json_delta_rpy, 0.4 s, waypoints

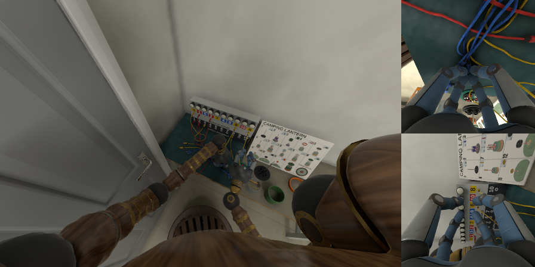R 414 -351 215, 81 -59 0, 42 57 -71, 36, tips 0 -28 179, 28 0 179, 0 28 179, -27 0 179. L 456 -243 23, -10 -18 -98, 95 28 -15, 11, tips 0 19 179, 14 -1 180, 0 -12 181, -12 1 180. Base. Head -10 54. Camera 104 -15 945, 57 -11 -81, -18 -98 0

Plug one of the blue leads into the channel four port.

{"right": {"position": {"x": 0.3, "y": 0.0, "z": -0.1}, "index": {"index_x": 0.1, "index_y": 0.0, "index_z": 0.0}, "middle": {"middle_x": 0.0, "middle_y": 0.1, "middle_z": 0.0}, "ring": {"ring_x": 0.6, "ring_y": 0.0, "ring_z": 0.0}}, "left": {"position": {"x": -0.1, "y": 0.1, "z": -0.9}, "rotation": {"roll": 0.0, "pitch": 0.1, "yaw": 0.0}, "grip": 0.00, "thumb": {"thumb_x": 0.0, "thumb_y": -3.1, "thumb_z": -1.6}, "index": {"index_x": -4.8, "index_y": 1.0, "index_z": -3.3}, "middle": {"middle_x": -0.1, "middle_y": 13.3, "middle_z": -2.9}, "ring": {"ring_x": 12.9, "ring_y": -0.6, "ring_z": -2.7}}, "head": {"pan": 0.0, "tilt": -0.1}}
